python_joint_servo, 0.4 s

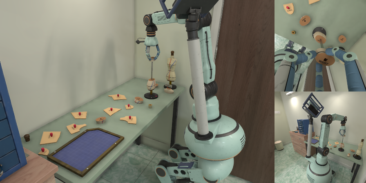R joints 15 -8 94 -1 80 71, 380 -107 298, 0 -8 -100, 7 -99 8, 31, tips 0 -19 144, 24 10 146, -23 10 146. Torso joints 89. Base. Camera -317 1100 631, 52 -76 -39, -83 -56 0
arm.servo_j([0.265, -0.134, 1.634, -0.021, 1.400, 1.247])
arm.gripper.move(0.031)
arm.move_thumb(0.000, -0.019, 0.144)
arm.move_index(0.024, 0.010, 0.146)
arm.move_middle(-0.023, 0.010, 0.146)
torso.move(0.089)
base.move(0.000, 0.000, 0.000)

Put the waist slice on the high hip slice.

arm.servo_j([0.263, -0.133, 1.663, -0.021, 1.370, 1.249])
arm.gripper.move(0.016)
arm.move_thumb(0.000, -0.018, 0.144)
arm.move_index(0.012, 0.007, 0.142)
arm.move_middle(-0.010, 0.008, 0.142)
